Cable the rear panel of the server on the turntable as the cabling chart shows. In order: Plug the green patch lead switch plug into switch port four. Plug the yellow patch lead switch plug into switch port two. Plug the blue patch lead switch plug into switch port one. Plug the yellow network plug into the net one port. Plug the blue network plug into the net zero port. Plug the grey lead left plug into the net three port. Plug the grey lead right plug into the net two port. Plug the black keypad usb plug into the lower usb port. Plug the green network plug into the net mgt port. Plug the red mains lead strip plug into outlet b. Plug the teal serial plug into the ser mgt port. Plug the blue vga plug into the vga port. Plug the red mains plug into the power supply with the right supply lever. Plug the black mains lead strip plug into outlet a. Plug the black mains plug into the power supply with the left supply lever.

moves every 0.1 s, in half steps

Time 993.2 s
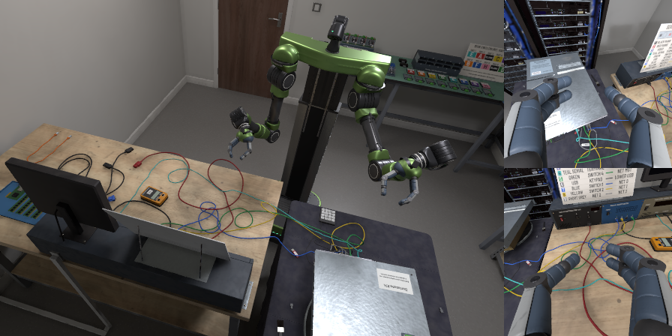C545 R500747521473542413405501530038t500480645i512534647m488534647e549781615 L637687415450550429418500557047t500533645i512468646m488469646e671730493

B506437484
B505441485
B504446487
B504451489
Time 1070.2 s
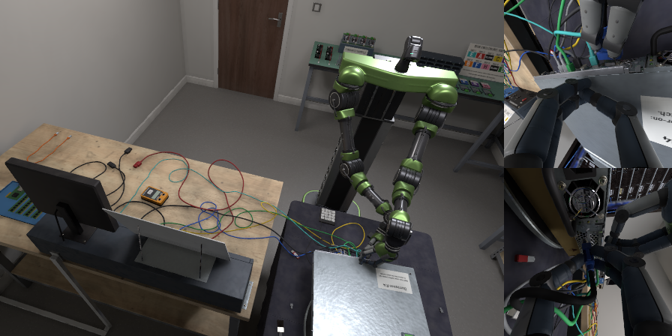C545 R658798417430505428496400497007t500489644i512513647m488513646e662770536 L648787405446584506569548446000t500496638i512496645m488499645e707738488

Lt500492496i500511495m500511495
Lt500498499i500506497m500507497
Lt500504502i500501500m500502500
R500500502 Lt500508503i500497501m500498501
Lt500507503m500498501
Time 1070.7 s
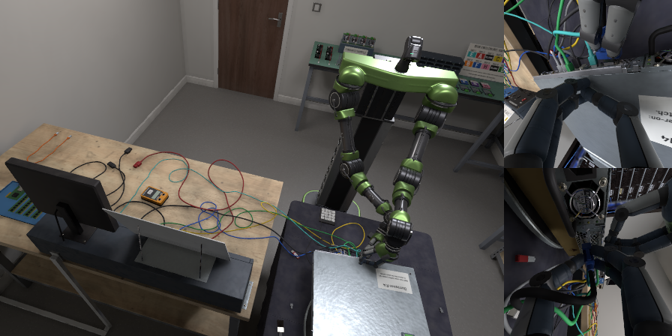C545 R658798417430505428496400497007t500489644i512513647m488513646e662770536 L648787405446584506569548446000t500499640i512495645m488497646e707738488

R500502502 Lt500506503i500498501
R498502500 Lt500506503
R498504500500498500500
R494502501500492500500 Lm500498501
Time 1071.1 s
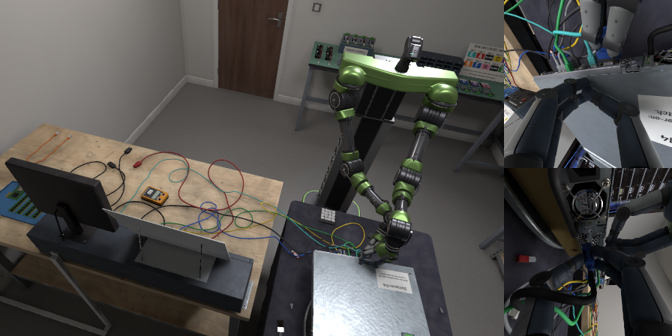C545 R658798417431505428496400497007t500489644i512513647m488513646e662770536 L648787405446584506569548446000t500500640i512494646m488497646e707738488

R494502503498488500500
R492502503496486500500
R492502503494486503500
R494502503495488505500 Lt500506502
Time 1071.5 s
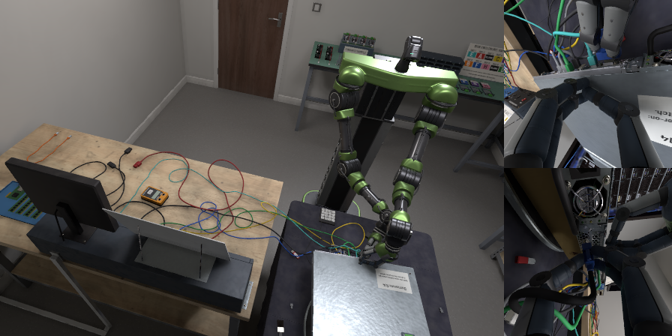C545 R657799417436503423497400498007t500489644i512513647m488513646e660773539 L648787405446584506569548446000t500500641i512494646m488497647e707738488

R494502503495490507500
R496502500493492509500
R498504500491494509500
R498504500489496509500 Lt500499499i500502499m500501499
